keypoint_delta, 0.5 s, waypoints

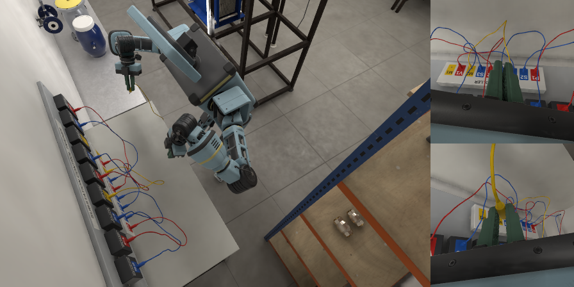R -425 994 845, -7 86 -50, 99 0 -14, 12. L -194 975 469, -38 92 -10, 28 1 -96, 3. Base. Camera 2128, -1 88 47, 100 1 0

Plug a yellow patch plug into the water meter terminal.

R503498499511501499489501502 L501499501502501495500502504 B506496488
